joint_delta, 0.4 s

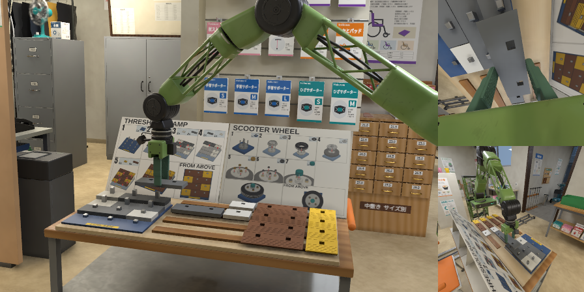R joints 11 52 80 0 48 -11, 989 -176 100, 0 0 -100, 1 -100 0, 55. Torso joints 586. Base. Camera 491 1097 478, 23 -95 -19, -97 -24 3

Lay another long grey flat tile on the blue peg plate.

R469563343501590530491
